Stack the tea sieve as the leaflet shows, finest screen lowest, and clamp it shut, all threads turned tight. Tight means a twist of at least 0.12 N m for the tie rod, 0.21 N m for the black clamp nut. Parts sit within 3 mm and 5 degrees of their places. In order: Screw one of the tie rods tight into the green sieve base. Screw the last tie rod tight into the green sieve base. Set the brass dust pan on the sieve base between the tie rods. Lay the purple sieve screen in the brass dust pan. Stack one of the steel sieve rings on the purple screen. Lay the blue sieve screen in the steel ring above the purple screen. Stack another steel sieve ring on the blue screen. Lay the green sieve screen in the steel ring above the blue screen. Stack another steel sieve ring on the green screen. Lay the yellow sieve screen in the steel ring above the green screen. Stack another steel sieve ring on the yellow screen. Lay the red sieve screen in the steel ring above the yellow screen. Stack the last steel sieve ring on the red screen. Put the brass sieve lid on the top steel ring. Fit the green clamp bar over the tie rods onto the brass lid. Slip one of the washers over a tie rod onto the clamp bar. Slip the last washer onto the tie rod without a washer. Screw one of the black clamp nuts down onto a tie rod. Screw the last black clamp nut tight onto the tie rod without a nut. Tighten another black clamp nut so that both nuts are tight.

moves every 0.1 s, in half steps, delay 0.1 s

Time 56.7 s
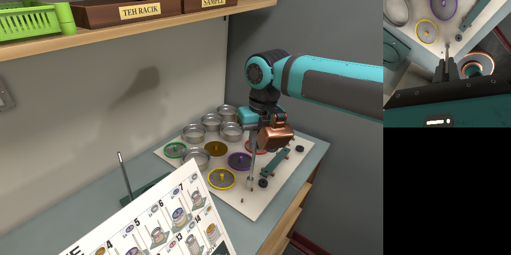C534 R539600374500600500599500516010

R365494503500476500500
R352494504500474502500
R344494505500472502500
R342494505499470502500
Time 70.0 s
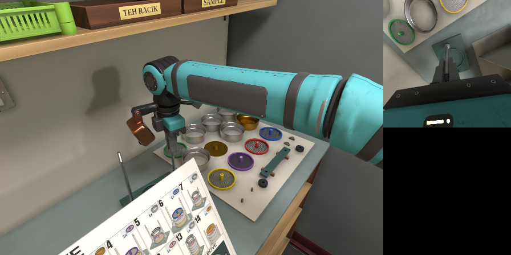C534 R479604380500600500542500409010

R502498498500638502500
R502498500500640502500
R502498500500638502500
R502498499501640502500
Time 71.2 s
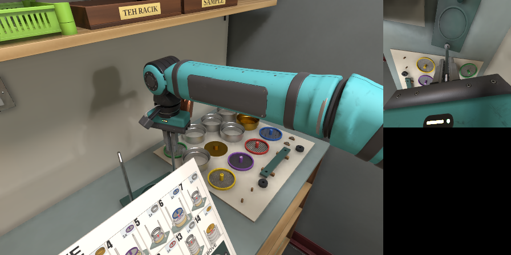C534 R479604380500600500411500546010

R503498500500640500500
R503498500500640500500
R503498499500638500500
R502498499500624500500
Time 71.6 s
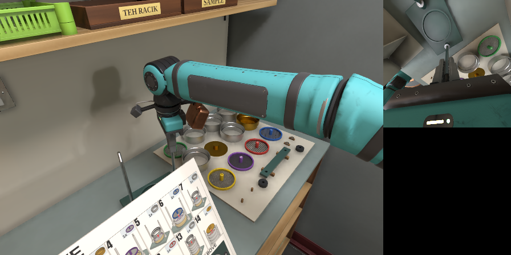C534 R479604380500600500474500597010

R502498500500604500500
R502498500500570500500
hold
hold
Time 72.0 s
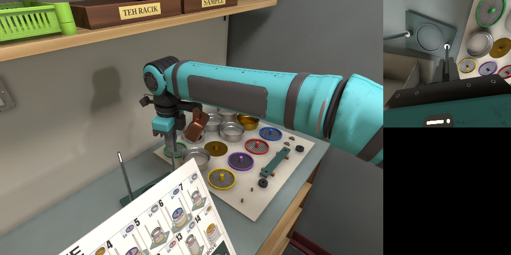C534 R479604380500600500538500592010

hold
hold
R502498499500472500513
R502498499500442500500
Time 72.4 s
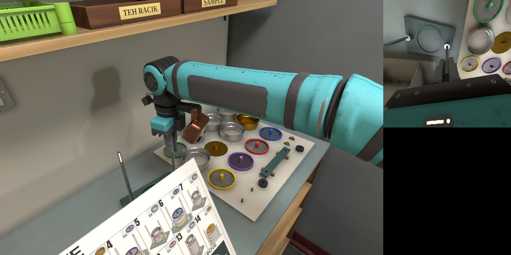C534 R479604380500600500543500590010

R504498498500404500500
R504496499500382500500
R504496499500366500500
R502496500502362500500
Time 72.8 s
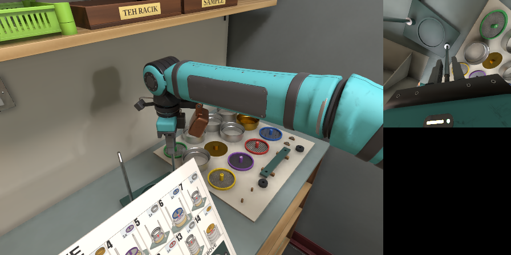C534 R479604380500600500498500600023

R502498500502360500500
R503498499502362501500
R503498500500362500500
R501498499500362500500
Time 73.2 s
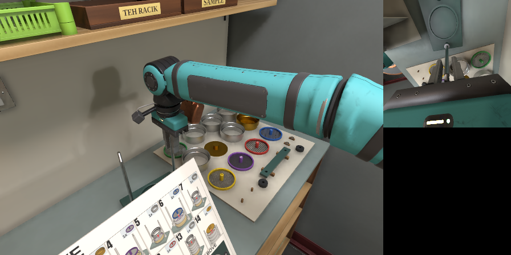C534 R479604380500600500425500566023

R502496499500360500500
R501496497500360500500
R504496498500362500500
R502498498500362500500
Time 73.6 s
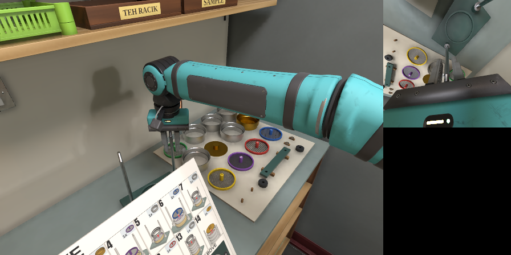C534 R479604380500600500401500490023

R504498499501362503500
R503498499501360503500
R503496500500360500500
R503496500500360500500
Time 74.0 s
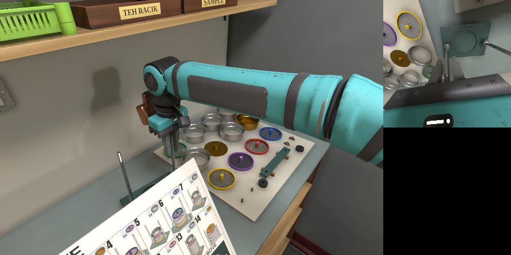C534 R479604380500600500440500420023

R502498499500362500500
R502498500500362500500
R502498498500362500500
R502496500500362500500
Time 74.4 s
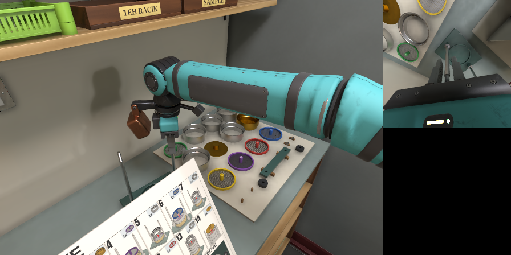C534 R479604380500600500519500402023

R503498499500362500500
R503496499500360500500
R503498500500360500500
R502496499500360500500
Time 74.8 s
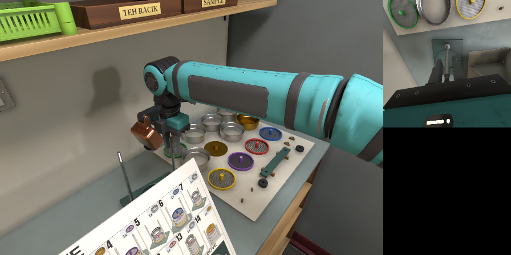C534 R479604380500600500585501447023

R502498499502362499500
R502498500502376500500
R502498498500396498500
R502496499500432500500
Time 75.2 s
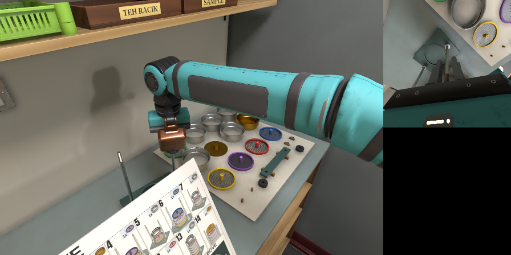C534 R479604380499600501597501526023

R503496499500464500500
hold
R503498499
hold
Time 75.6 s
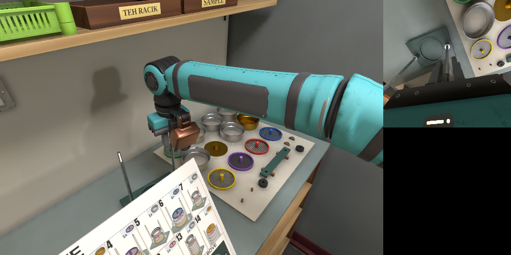C534 R479604380499600500584500554023

hold
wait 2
R503496499498500499477
hold
hold
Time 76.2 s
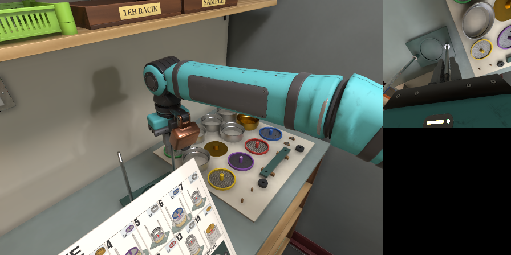C534 R479604380500600500584500554010

hold
R503498499500504500500
R503498499500528500500
R503498499500558500500
R503498499500594500500
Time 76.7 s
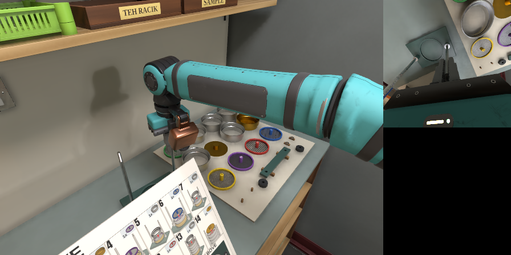C534 R479604380500600500588500547010

R503498499500618500500
R502498499500632500500
R502498500500638500500
R504498500500638500500
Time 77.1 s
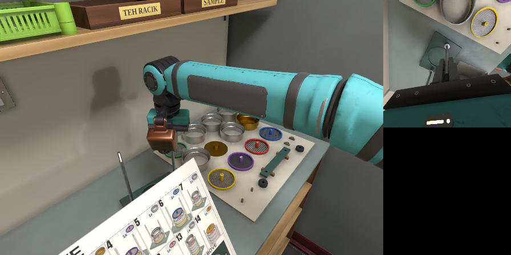C534 R479604380500600500598500480010

R504498499500640500500
R503498498500638500500
R503498500500640500500
R503498500500638500500
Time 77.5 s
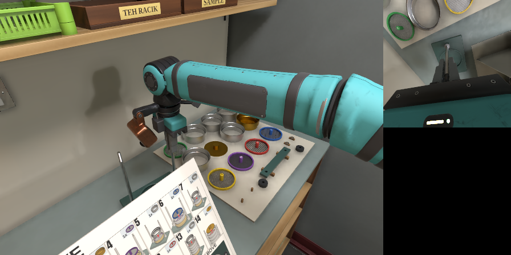C534 R479604380500600500551500414010

R503498499500640500500
R502498498500638500500
R504498500500640500500
R504498499500638500500
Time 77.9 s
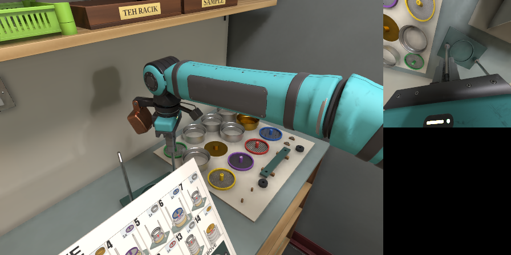C534 R479604380500600500471500404010

R504498498500640500500
R502498499500638500500
R503498500500638500500
R503498499500638500500
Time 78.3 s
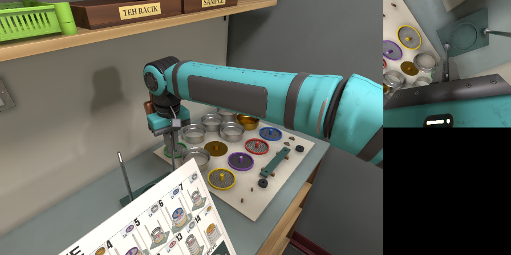C534 R479604380500600500410500456010

R503498499500640500500
R502498498500640500500
R502498500500640500500
R502498499500638500500
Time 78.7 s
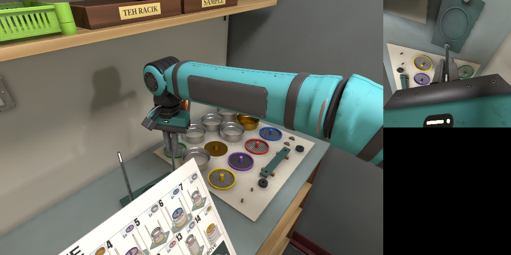C534 R479604380500600500407500537010

R502498499500638500500
R503498500500638500500
R503498500500640500500
R503498499500638500500
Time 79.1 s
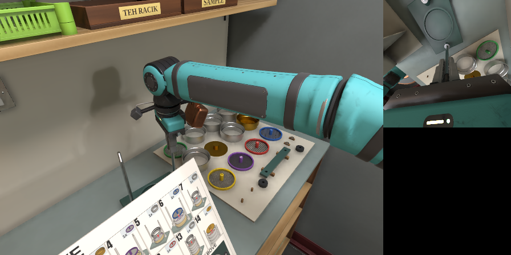C534 R479604380500600500464500593010

R502498499500624500500
R502498500500604500500
R502498500500570500500
hold
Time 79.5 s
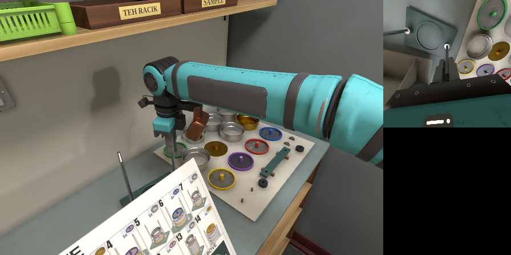C534 R479604380500600500534500594010

R502498499500512500500
hold
hold
R502498499500472500513
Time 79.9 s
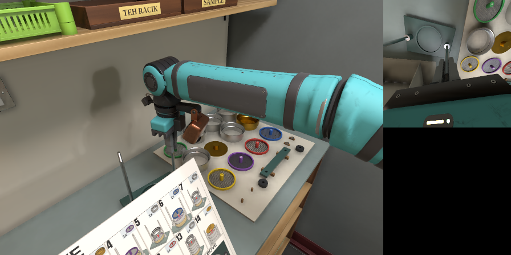C534 R479604380500600500543500590010

R502498499500442500500
R504498498500404500500
R504496499500382500500
R504496499500368500500
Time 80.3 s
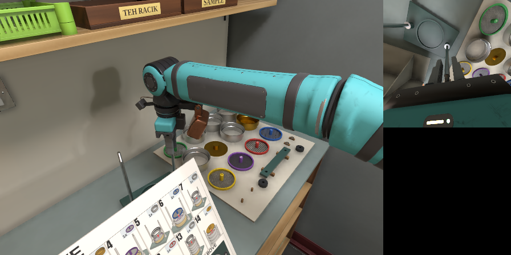C534 R479604380500600500507500600023

R502496500500362500500
R502498498500360500500
R503498499500360500500
R503498500500362500500
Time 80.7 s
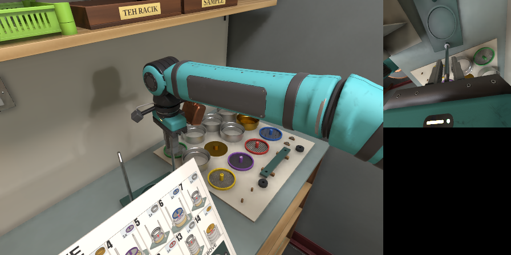C534 R479604380501600500432501574023

R501496499500362500500
R502496499501362502500
R502496499501360502500
R504498500500360502500
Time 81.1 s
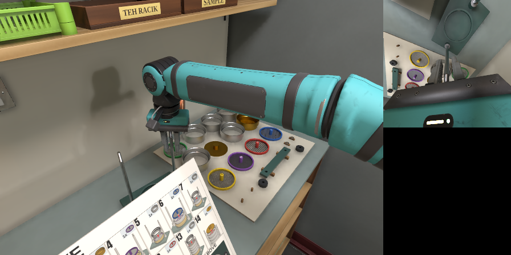C534 R479604380501600500400501500023

R502498498500360500500
R503498499500362500500
R503496499500362500500
R503498500500362500500
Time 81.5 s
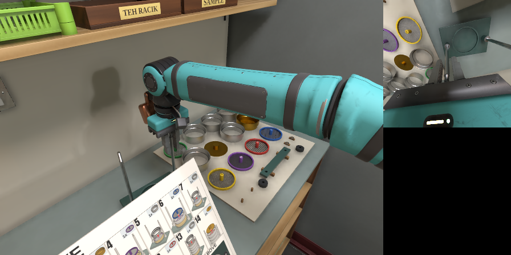C534 R479604380500600500432501426023

R503498500500362500500
R502498499498362501500
R502496500498360500500
R502496500498360500500
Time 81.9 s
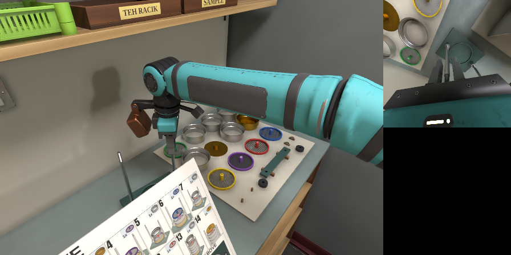C534 R479604380500600500508500400023

R502498498500360500500
R503498499500362500500
R504498498500362500500
R503496500500362500500
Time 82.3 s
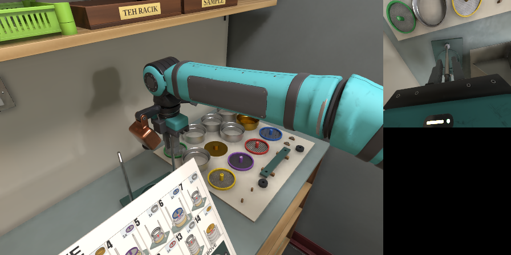C534 R479604380500600500579500439023

R502496499500362500500
R502496499500362500500
R502498500500376500500
R502498500500394500500
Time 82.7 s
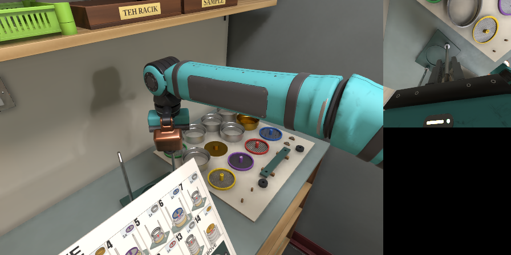C534 R479604380500600500599500516023

R502498499501430498500
R503498499501464498500
hold
R503498499500498500500
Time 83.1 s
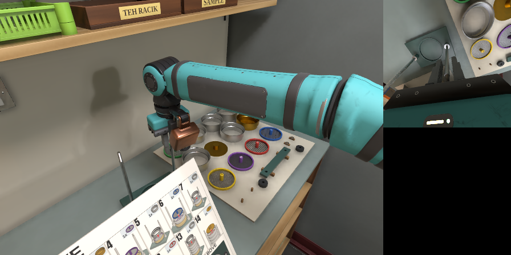C534 R479604380500600500584500554023

hold
hold
R503496499
R501496498499500502477
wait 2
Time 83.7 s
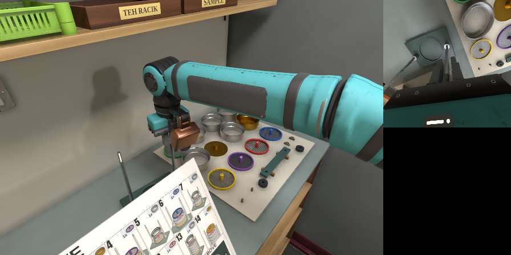C534 R479604380500600500584500554010

hold
R503496499500506500500
R503496499500528500500
R503496499500558500500
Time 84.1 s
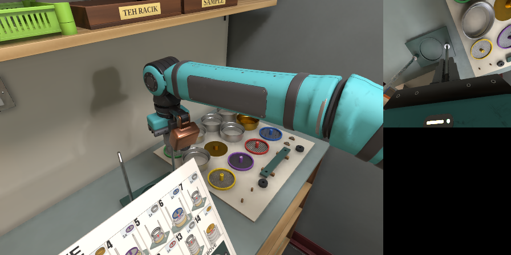C534 R479604380500600500585500552010

R503496499500594500500
R503496499500618500500
R502496499500632500500
R502496498500638500500
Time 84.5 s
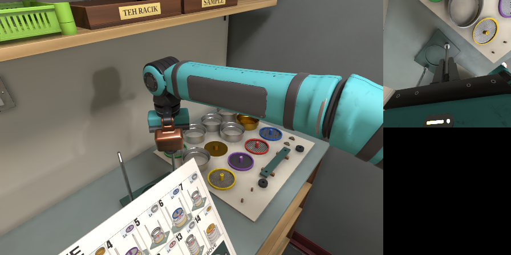C534 R479604380500600500600500500010

R502496500500640500500
R502496499500640500500
R502496499500638500500
R503496500500638500500
